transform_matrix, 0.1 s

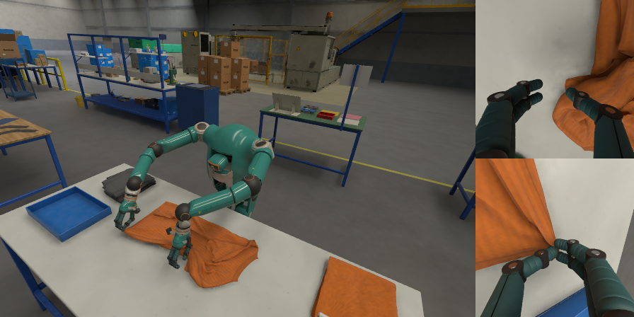R 682 -171 47, 44 6 -89, 89 10 45, 0, tips 0 -4 141, 12 7 145, -12 8 145. L 643 223 74, 19 3 -98, -98 -11 -19, 35, tips 0 26 145, 12 -26 146, -12 -27 146. Base. Camera 1054 790 909, -73 -52 -45, -60 80 5
right matrix: -0.112 0.889 0.443 0.682 0.994 0.095 0.059 -0.171 0.010 0.447 -0.894 0.047; gripper: 0.000; thumb: 0.000 -0.004 0.141; index: 0.012 0.007 0.145; middle: -0.012 0.008 0.145
left matrix: 0.111 -0.975 0.190 0.643 -0.994 -0.107 0.031 0.223 -0.010 -0.192 -0.981 0.074; gripper: 0.035; thumb: 0.000 0.026 0.145; index: 0.012 -0.026 0.146; middle: -0.012 -0.027 0.146
base: 0.000 0.000 0.000

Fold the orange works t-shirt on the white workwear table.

right matrix: -0.111 0.889 0.443 0.682 0.994 0.095 0.059 -0.171 0.010 0.447 -0.894 0.047; thumb: 0.000 0.016 0.129; index: 0.012 -0.011 0.135; middle: -0.012 -0.011 0.135
left matrix: 0.008 -0.987 0.161 0.635 -1.000 -0.007 0.004 0.217 -0.002 -0.161 -0.987 0.075; gripper: 0.030; thumb: 0.000 0.022 0.145; index: 0.012 -0.023 0.146; middle: -0.012 -0.024 0.146
